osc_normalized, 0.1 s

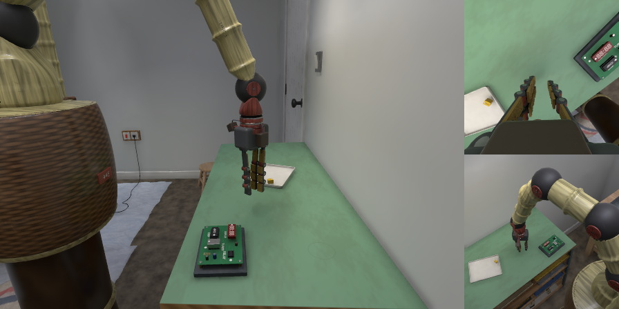R 591 92 81, 0 -1 -100, -66 -75 1, 28. Base. Camera 606 -607 405, -10 95 -31, 100 9 -4

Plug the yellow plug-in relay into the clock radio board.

[0.057, 0.172, -0.003, -0.001, -0.002, 0.236, 0.58, 0.000, 0.000, 0.000]
